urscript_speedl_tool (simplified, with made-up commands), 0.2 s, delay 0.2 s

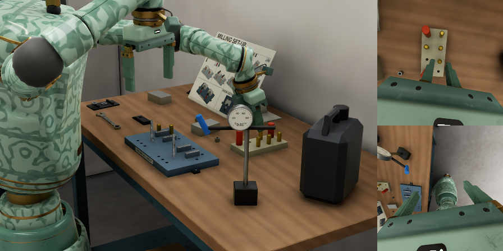R -86 383 1298, -1 100 0, -63 0 -77, 110. L 192 631 1671, 28 95 12, 39 0 -92, 27. Base. Camera 716, 0 35 94, 100 1 0

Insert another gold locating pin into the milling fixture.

right: speedl(in_tool([0.000, 0.000, 0.000, 0.00, 0.00, 0.00]), a=5)
right: rq_move(0)
left: speedl(in_tool([-0.019, 0.001, 0.085, 0.00, 0.00, 0.00]), a=5)
left: rq_move(192)
set_base([0.000, 0.000, 0.00])
